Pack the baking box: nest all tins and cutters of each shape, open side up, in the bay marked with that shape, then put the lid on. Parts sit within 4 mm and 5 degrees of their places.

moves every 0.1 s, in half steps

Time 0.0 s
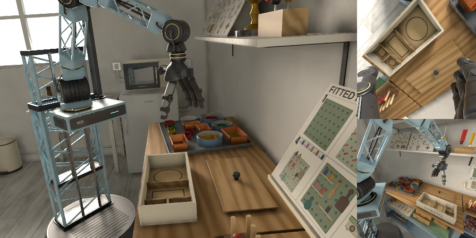C517 R498568499500600500567500574153t500408676i530590678m500590678r470590678e400453542

hold
Ri500503499r500503499
Ri500513494r500513494
Ri500520490r500520490
Ri500527483r500527483
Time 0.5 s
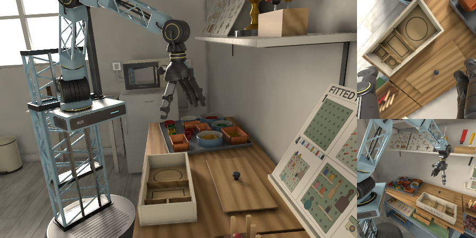C517 R498568499500600500567500574153t500408676i530606671m500590678r470606671e400453542

Ri500521485r500521485
Ri500513490r500513490
Ri500507494r500507494
hold
hold
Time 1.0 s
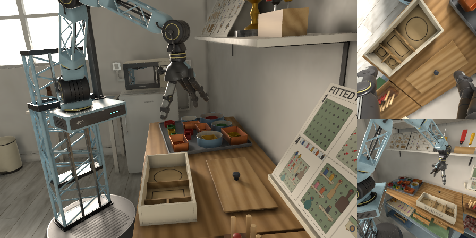C517 R498568499500600500567500574153t500407676i530624657m500590678r470624657e400453542

R499502516t500504500m500497500
R500506542t500507500m500493500
R500510576t500510500m500490500
R500512602t500510499m500490499
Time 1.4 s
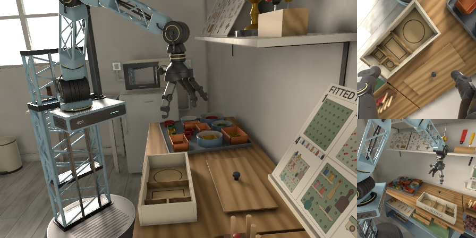C517 R497569507500600500567500574145t500415676i530625657m500582679r470625657e399451545

R499514616t500509499m500490499
R497514618t500508500m500490500
R498514604t500507500m500490500
R499510582t500506500m500490500
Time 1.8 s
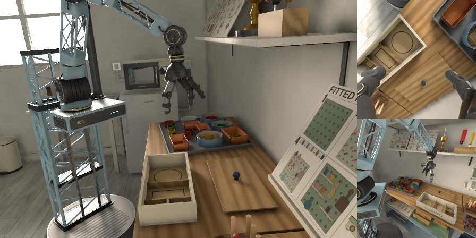C517 R497572530500600499567501574121t500425676i530625657m500569678r470625657e398447555

R499506550t500507500m500489500
R499502522t500507500m500489500
Rt500508499m500489500
Rt500509500m500489500
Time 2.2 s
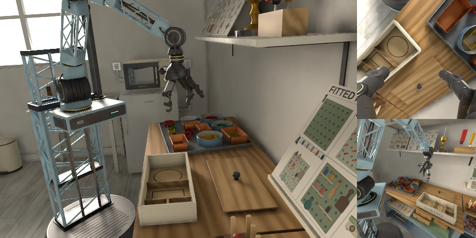C517 R496573537500600499567500574103t500431676i530625657m500558678r470625657e398446558

Rt500509500m500489500
Rt500509500m500488500 B500500505
R500500500t500509500m500488500 B500500518
R502500502t500509500m500488500 B500500536
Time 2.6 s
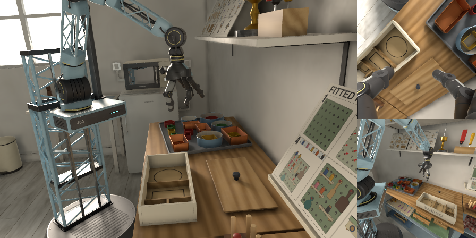C517 R498573539500600500566500575076t500443676i530625657m500542678r470625657e399446558

Rt500509500m500489500 B500500549
R500500504t500510500m500489500 B500500552
Rt500511500m500489500 B500500545
Rt500511500m500488500 B500500530
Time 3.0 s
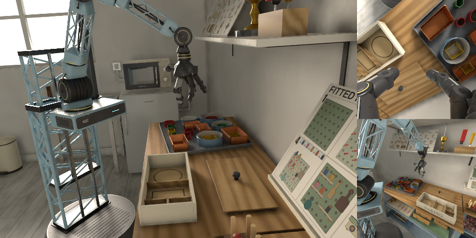C517 R505573560500600500555500584052t500454676i530625657m500528678r470625657e405446566

Rt500512500m500488500
R500500496t500512500m500494500
Rt500512500m500495500
Rt500512500m500496500
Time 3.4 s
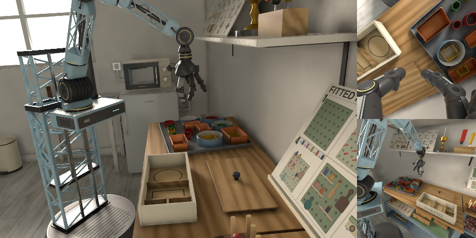C517 R506573563500600500553500585028t500467676i530625657m500518678r470625657e406446567

Rt500512500
Rt500512500
Rt500506498i500498502m500491497r500498502
Rt500501500i500500501m500499500r500500501
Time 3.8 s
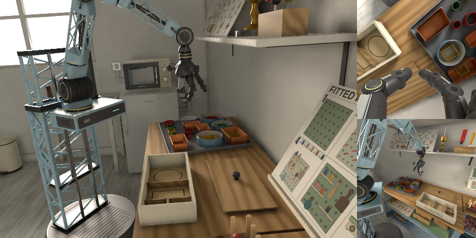C517 R506573563500600500553500585010t500480676i530625657m500513678r470625657e406446567

Rt500503500m500502501
Rt500507498i500499501m500493497r500498501
Rt500503500i500500499m500502500r500500499
R500508500i500501499r500503497e500508500
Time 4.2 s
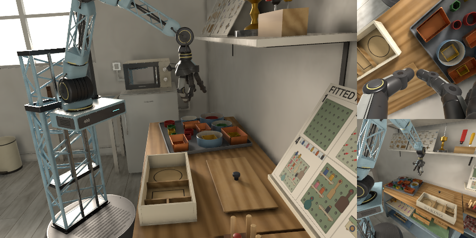C517 R506573563500600500553500585002t500484675i530623658m500509676r470620661e406446567

R500522500i500502498r500503497e500524500
R500540500i500504496e500540500
R500550500r500503497e502548498
R500552500r500503497e502548498
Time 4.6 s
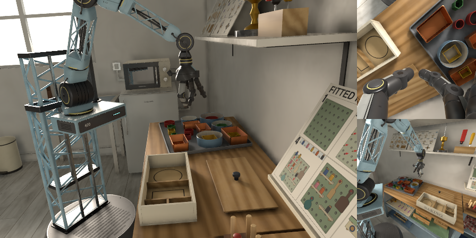C517 R506580563500600500553500585009t500483676i530622659m500514678r470619662e406453567

R500546500i500503498r500503497e500544500
R500532500e496538504
R500514500r500507494
hold
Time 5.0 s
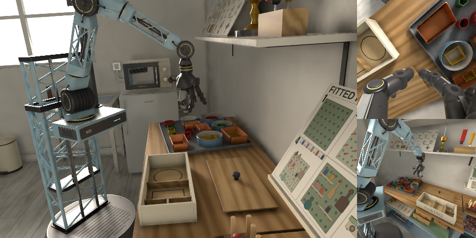C517 R506587563500600500553500585009t500483676i530624657m500514678r470618663e406460567

Rr500508493
Rr500503497
hold
R498504504500498500500
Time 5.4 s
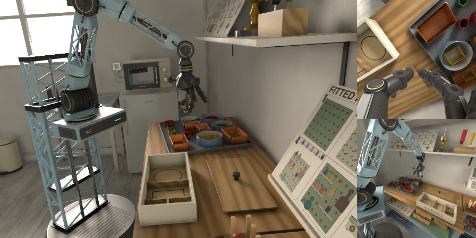C517 R506587563500600500553500585009t500483676i530625657m500514678r470624657e406460567

R491514521500488500500
R483528543500478500500
R476542567500464500500
R471554584500454500500
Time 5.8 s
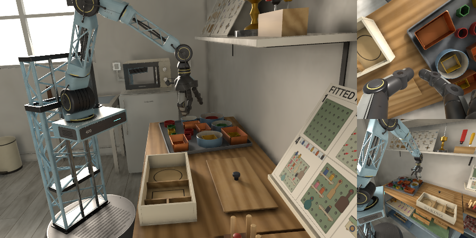C517 R503592571500600500540500592009t500483676i530625657m500514678r470625657e406460568

R468562594500450500500
R466562596500448500500
R464562594502448500500
R464562594502448500500
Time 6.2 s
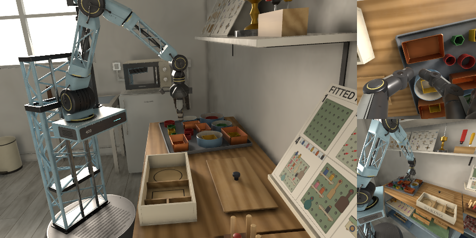C517 R496605590500600500504500600009t500483676i530625657m500514678r470625657e410461570

R466562594500450500500
R466562596500448500500
R466562596502448500500
R466562594502450500500
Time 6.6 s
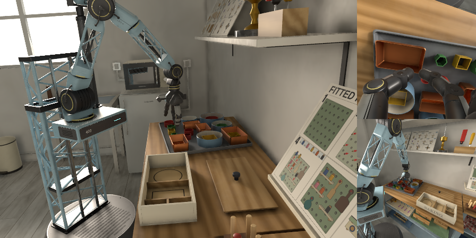C517 R489618610500600499468500595009t500483676i530625657m500514678r470625657e419465572

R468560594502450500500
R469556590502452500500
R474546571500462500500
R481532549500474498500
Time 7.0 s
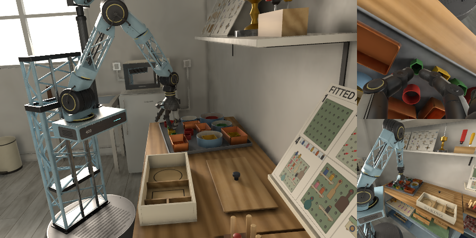C517 R482629627499600500439500579009t500483676i530625657m500514678r470625657e430470577

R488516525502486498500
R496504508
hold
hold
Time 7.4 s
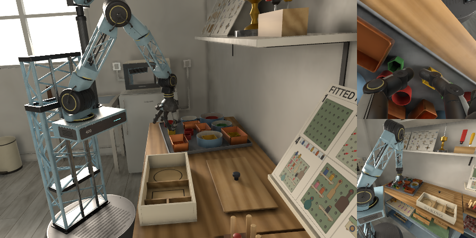C517 R481631630500600500434500575009t500483676i530625657m500514678r470625657e432471578

R500494500t500497500m500503500
R500488500t500494500m500507500
R500482502502500502500t500491500m500509500
R500478504504502504500t500489500m500511500
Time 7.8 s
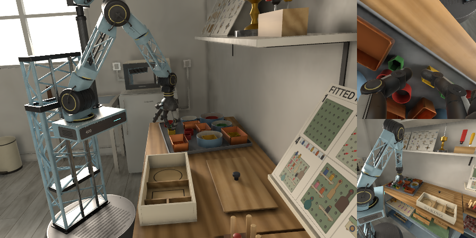C517 R481629631500600501434499575019t500478676i530625657m500520678r470625657e430470577

R500480504506504506500t500488500m500511500
R498484506508504508500t500488500m500512500
R500490508512506509500t500488500m500512500
R499490510514506509500t500488500m500512500
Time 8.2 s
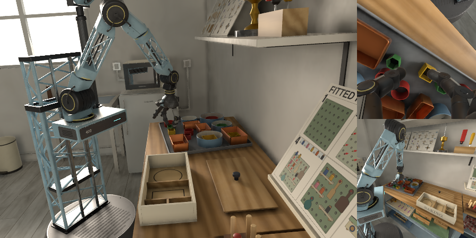C517 R480626632495600506437492577047t500464676i530625657m500534678r470625657e430471572

R497492510513506511500t500488500m500511500
R497492510513506511500t500488500m500511500
R499494510515506511500t500488500m500511500
R499496510515506511500t500488500m500512500
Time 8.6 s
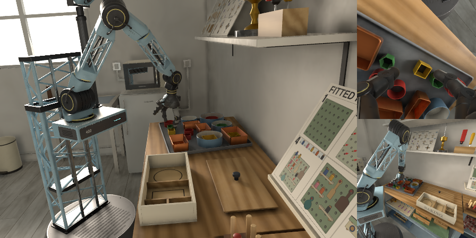C517 R480624635488598515441481579074t500451676i530625657m500548678r470625657e431474565

R499498510516506509500t500488500m500512500
R497502510514506509500t500488500m500512500
R498502508512506509500t500487500m500511500
R500504506512506509500t500487500m500511500
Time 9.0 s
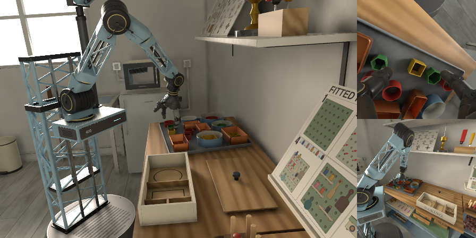C517 R479624637483595525446470579103t500437676i530625657m500563678r470625657e434479557

R500506506510504507500t500487500m500511500
R498506506508504504500t500488500m500511500
R498506504506502502500t500488500m500511500
R498506502506502502500t500489500m500511500
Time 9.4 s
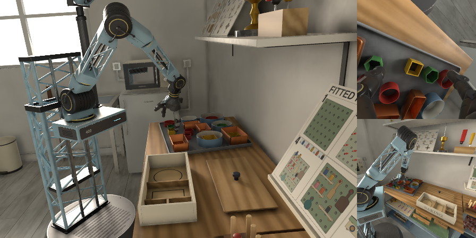C517 R479625638480593530450464578132t500422676i530625657m500577678r470625657e436483553

Rt500489500m500511500
Rt500492501m500510500
R500498502t500496501
Rt500495499
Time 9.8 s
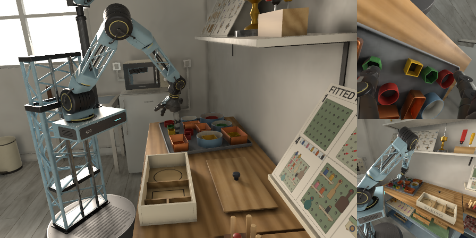C517 R479626638479592532450462578153t500411677i530625657m500590678r470625657e437484551

R500502500
R502518498
R502534496
R502542498
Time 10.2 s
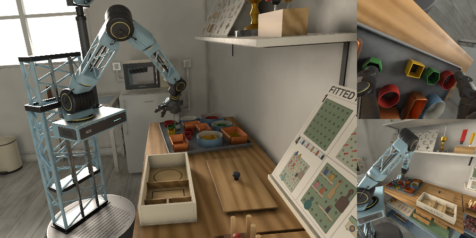C517 R479629638479592532450462578153t500408676i530625657m500591678r470625657e439486551

R502538500
R504524506
R505508514
R507500518
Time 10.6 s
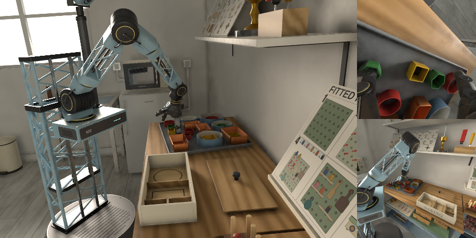C517 R480634639479592532451462578153t500407676i530625657m500591678r470625657e443489552

R505500516
R503500510
hold
R498498498
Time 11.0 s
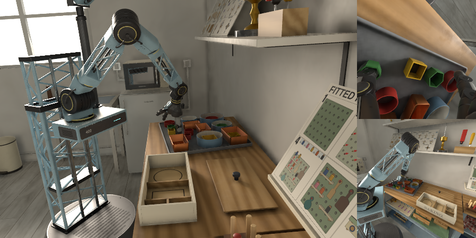C517 R481634642479592532450462578153t500407676i530625657m500591678r470625657e444489554

R498496496
R498476496
R498452498
R498440500
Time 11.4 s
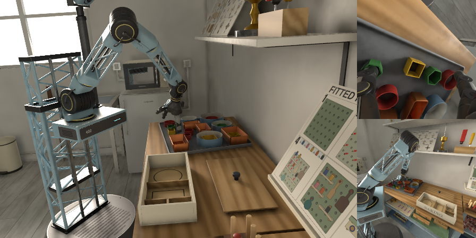C517 R481630641480593532450462578153t500407676i530625657m500591678r470625657e441487553

R500442500
R500464500
R500486500
hold
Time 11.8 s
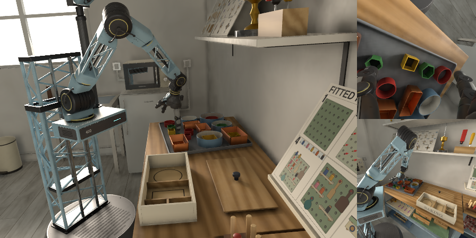C517 R481622641480593532450462578153t500407676i530625657m500591678r470625657e436483553

hold
R500494500t500502500m500498500
R500488498498502500500t500506500m500495500
R502488496498506500500t500509500m500492500
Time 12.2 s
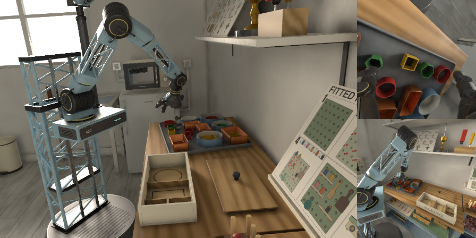C517 R481621641480593532451462578153t500410676i530625657m500588678r470625657e435482553

R502492496496510498500t500510500m500491500
R506498494496512498500t500510500m500490500
R506500494494512498500t500509500m500490500
R506502492494514498500t500507500m500490500
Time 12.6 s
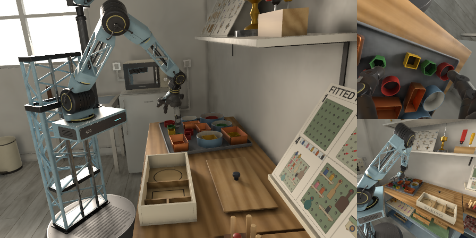C517 R482620640483594530457465583129t500422676i530625657m500575679r470625657e433479556

R507504490494516496500t500506499m500490499
R507504490492518496500t500506499m500489499
R507506490492518498500t500507500m500489500
R508506492492518498500t500508500m500489500
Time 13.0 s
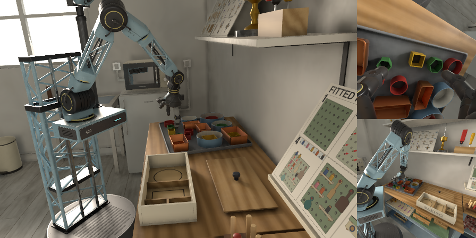C517 R483621638488595528465470589111t500429676i530625657m500563678r470625657e431475561

R509506490492518498500t500508500m500489500
R508506492492518498500t500509500m500489500
R506504492492518498500t500509500m500489500
R507506490492518498500t500509500m500489500
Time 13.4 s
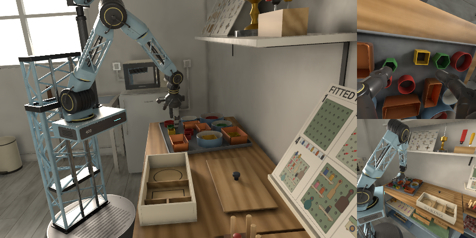C517 R485622636494597524478475594086t500439676i530625657m500548678r470625657e429472566

R507506490492518498500t500509500m500489500
R508506492492518498500t500509500m500488500
R508508492490518499500t500509500m500488500
R508508492490518499500t500510500m500488500
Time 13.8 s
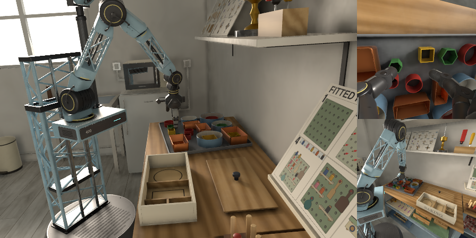C517 R487624634497598519490481598062t500449676i530625657m500534678r470625657e428470573

R509508490492518500500t500511500m500489500
R509506490492518500500t500512500m500489500
R509508490492518500500t500512500m500489500
R508508492490516499500t500512500m500495500
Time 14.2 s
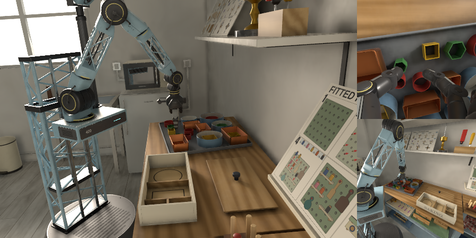C517 R489626633500599514503486599036t500462676i530625657m500521678r470625657e429469578

R507510490490516499500t500512500m500495500
R508508492492518500500t500512500m500496500
R508510492492518502500t500512500m500497500
R509510490492518502500t500502499
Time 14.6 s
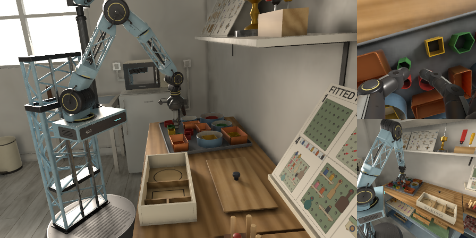C517 R491628631501600508516492598017t500475676i530625657m500516678r470625657e430469584

R508510492492516502500t500504499i500498502m500493498r500498502
R508508492492516502500t500502500i500501500m500499500r500500501
R506508494494514502500t500505500m500501500
R504508494494512500500t500504500m500503501
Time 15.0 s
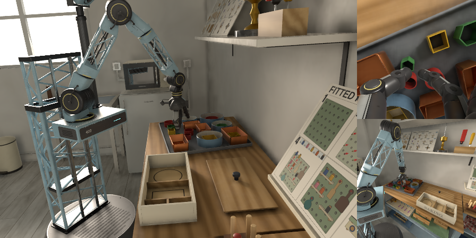C517 R493630629500600503527497596011t500479676i530625656m500513678r470624657e432470588

R504508494496510500500t500502499i500499501m500497499
R504506496496506500500t500505498i500497503m500490496r500498502
R502504498498504502500t500499500i500500499m500501500r500501499
R500502500t500501501i500501499r500502498
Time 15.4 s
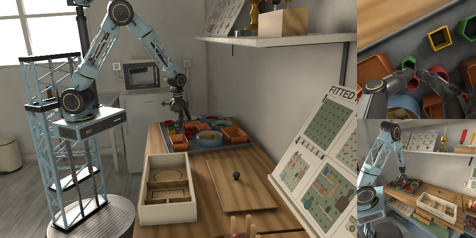C517 R493631628500600500532500595003t500483675i530622659m500509676r470622659e433470591

R500500498500502500500
R500500498m500503501
Rr500503497
R500502500
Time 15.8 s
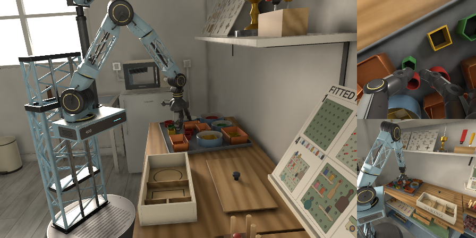C517 R493631628500600500533500595009t500483676i530625657m500515678r470622659e433470591

R500516500
R500530500500498498500
R500532500
R498526500
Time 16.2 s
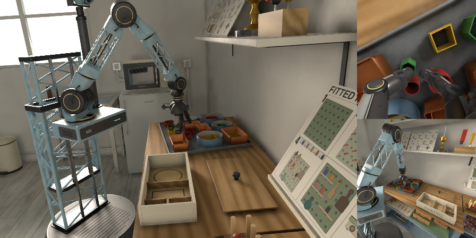C517 R493636628500600500532500595009t500483676i530625657m500515678r470622659e436473591

R498522500
R500520498
R500512498
hold
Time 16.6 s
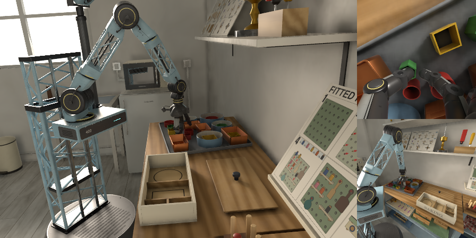C517 R493640628500600500532500595009t500483676i530625657m500515678r470622659e439475592

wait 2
Rt500504500m500497500r500503498
Rt500505500m500496500
Rt500505500m500495500
Rt500505500m500495500
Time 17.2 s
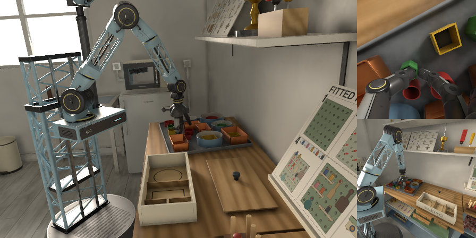C517 R493640628500600500532500595002t500487676i530625657m500511678r470624657e439475592

Rt500505500m500495500
Rt500503499i500499501m500496498r500499501
Rt500506497i500496504m500489495r500494505
Rt500510494i500493506m500483491r500493506
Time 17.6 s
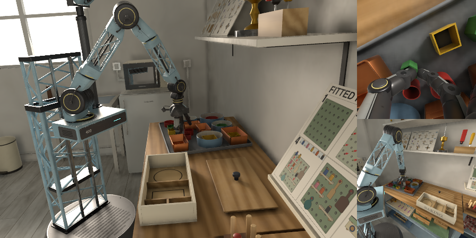C517 R493640628500600500532500595000t500489676i530624658m500510678r470623658e439474592

R500490500i500491507r500492506
R500470500t500511495i500491507m500482492r500492506
R498450500i500494504m500483492r500492506
R498434500i500497502r500492505
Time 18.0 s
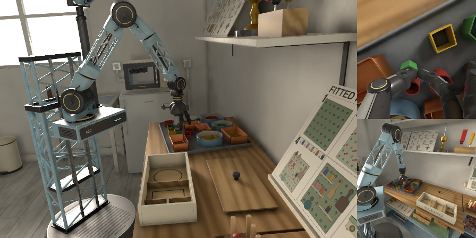C517 R493634628501600500532500595000t500489675i530609670m500509677r470613666e435472591

R498428492502502500500r500492505
R499426476502504500500r500492505
R499444450504510500500r500492505
R500470424506516498500i500502498r500492504
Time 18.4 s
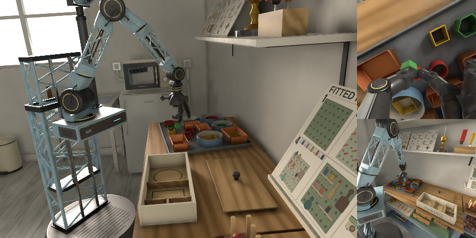C517 R493620624501600502535498594000t500489675i530605672m500509677r470603672e424465587

R500490406508520498500r500493503
R498496398508520498500
R498498398508520498500r500497502
R498500398506520496500
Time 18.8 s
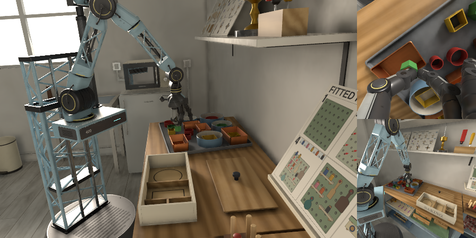C517 R493619604503600507547492588000t500489675i530602674m500509677r470596675e418463577

R496500398506520496500
R496500398506518496500
R498500398506520496500
R498498398504520494500
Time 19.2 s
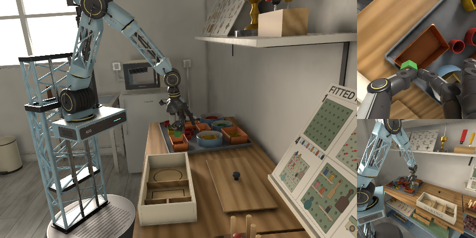C517 R493619583507599511559487580000t500489675i530602674m500509677r470595677e413463567

R498498400504520494500
R496498400504520494500
R498500400506520494500
R496500400506520494500
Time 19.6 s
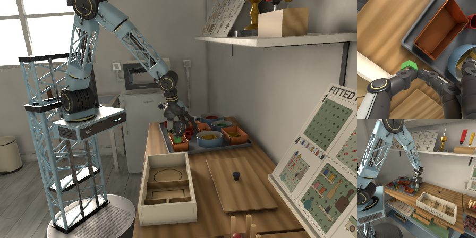C517 R493619562513598514569481570000t500489675i530602674m500509677r470595677e408464558

R498500398504520494500
R498500398504520494500
R496498400504520494500
R496498400504520494500
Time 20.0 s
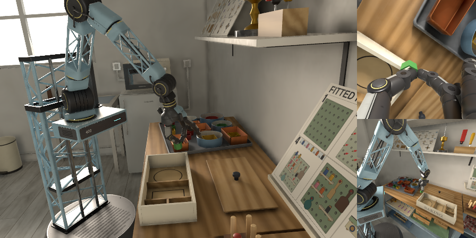C517 R493619542518597516577476559000t500489675i530602674m500509677r470595677e404466548

R498498400504520492500
R498500400502520492500e488514467
R496500400502520492500e499512480
R498498402502520492500e503510484
